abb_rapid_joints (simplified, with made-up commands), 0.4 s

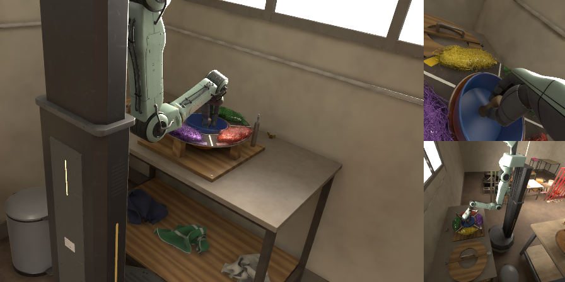R joints 2 0 110 21 -79 -34, 543 69 110, 0 0 -100, 83 55 0, 14, tips 19 37 148, 27 70 150, 5 69 150, -16 65 145. Torso joints 713. Base. Camera -693 -755 777, 76 48 -45, 58 -80 13
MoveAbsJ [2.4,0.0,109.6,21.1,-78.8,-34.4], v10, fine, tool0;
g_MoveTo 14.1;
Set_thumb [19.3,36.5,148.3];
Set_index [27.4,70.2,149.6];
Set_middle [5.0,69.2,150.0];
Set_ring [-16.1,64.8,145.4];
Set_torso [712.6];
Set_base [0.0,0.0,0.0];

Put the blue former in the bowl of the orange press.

MoveAbsJ [2.3,-0.1,109.5,21.1,-78.8,-34.4], v10, fine, tool0;
g_MoveTo 19.9;
Set_thumb [19.4,33.3,147.6];
Set_index [27.4,75.3,149.6];
Set_middle [5.3,74.5,149.8];
Set_ring [-16.1,69.6,145.4];
